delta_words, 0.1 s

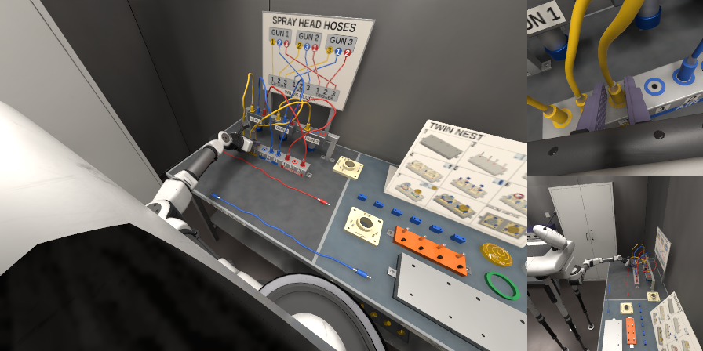R -37 527 687, 58 51 63, 74 -1 -67, 22. Base. Camera 595, 0 75 67, 100 0 0

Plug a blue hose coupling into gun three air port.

R left 1 down 1 near 1 tipaway 0 open 6 B500500500
